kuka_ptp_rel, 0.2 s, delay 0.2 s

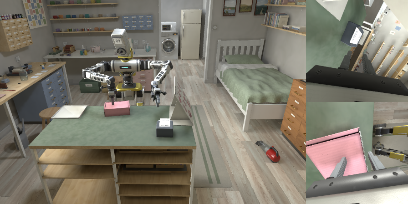R joints 93 24 -95 83 -80 92 -37, 468 -92 906, -13 -1 -99, -99 -10 13, 65. L joints 105 43 -124 82 -151 37 11, 700 305 976, 90 12 -42, 39 20 90, 33. Torso joints 358. Base. Camera 2218 257 1704, -91 0 -42, 2 100 -3

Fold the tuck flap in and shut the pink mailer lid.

R: PTP_REL {A1 -0.16, A2 0.06, A3 -0.09, A4 0.13, A5 -0.14, A6 -0.20, A7 0.05}
R: GRIP(65.3)
L: PTP_REL {A1 -6.49, A2 -1.71, A3 3.81, A4 -8.45, A5 -4.77, A6 -5.63, A7 -2.67}
L: GRIP(32.8)
SET_torso({t1 1.9})
